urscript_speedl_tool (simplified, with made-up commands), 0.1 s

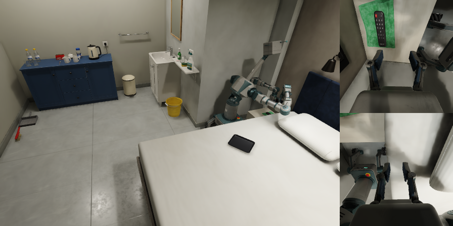R 1331 1219 1979, 0 100 -3, 33 -3 -94, 32. L 1384 1393 2258, 0 100 0, -93 0 -38, 66. Base. Camera 1956, 0 57 82, 100 0 0

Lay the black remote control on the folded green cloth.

halt
